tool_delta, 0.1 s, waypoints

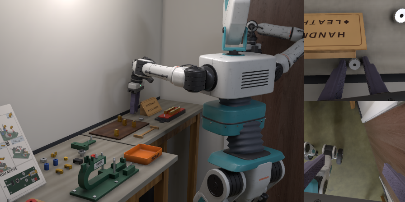R 528 392 2221, 0 100 0, 82 0 57, 128. L -85 614 2232, -9 100 3, -34 0 -94, 36. Base. Camera 632, 1 24 97, 100 -2 0

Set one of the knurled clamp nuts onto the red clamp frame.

R500500500 L500500503500500499464 B500500500
